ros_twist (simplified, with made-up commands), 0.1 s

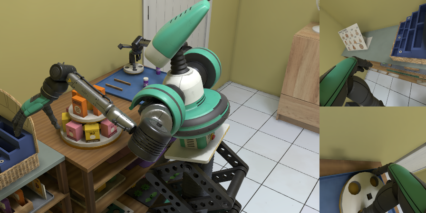R 661 -612 796, 0 0 -100, 64 -77 0, 96, tips 15 -11 123, 23 101 126, 7 105 125, -10 40 66, -21 39 60. L 359 490 1088, -1 0 -100, -81 -59 1, 96, tips 15 12 123, 21 -106 124, 4 -106 125, -13 -107 122, -28 -104 102. Base. Camera -412 1175 1753, 38 -77 -52, -89 -45 2

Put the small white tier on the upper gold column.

right_twist: {linear: {x: 0.000, y: 0.000, z: 0.000}, angular: {x: 0.00, y: 0.00, z: 0.00}}
right_gripper: {position: 0.087}
right_thumb: {thumb_x: 0.000, thumb_y: 0.020, thumb_z: 0.000}
right_index: {index_x: 0.000, index_y: -0.060, index_z: 0.000}
right_middle: {middle_x: 0.000, middle_y: -0.060, middle_z: 0.000}
right_ring: {ring_x: 0.000, ring_y: 0.000, ring_z: 0.000}
right_little: {little_x: 0.000, little_y: 0.000, little_z: 0.000}
left_twist: {linear: {x: 0.000, y: 0.000, z: 0.000}, angular: {x: 0.00, y: 0.00, z: 0.00}}
left_gripper: {position: 0.096}
left_thumb: {thumb_x: 0.000, thumb_y: 0.000, thumb_z: 0.000}
left_index: {index_x: 0.000, index_y: 0.000, index_z: 0.000}
left_middle: {middle_x: 0.000, middle_y: 0.000, middle_z: 0.000}
left_ring: {ring_x: 0.000, ring_y: 0.000, ring_z: 0.000}
left_little: {little_x: 0.000, little_y: 0.000, little_z: 0.000}
cmd_vel: {linear: {x: 0.000, y: 0.000}, angular: {z: 0.00}}
